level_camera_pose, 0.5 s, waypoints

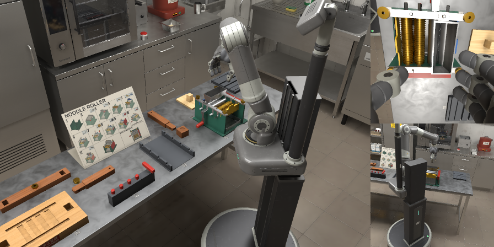R 213 945 1754, -6 100 7, -69 -9 72, 69, tips 0 -47 175, 30 45 178, 0 45 178, -30 45 178. Base. Camera 2115, 0 59 81, 100 -1 0
R553736689494600507431491572069t500500500i500500500m500500500r500500500 B500500500

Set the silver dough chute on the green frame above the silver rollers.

done
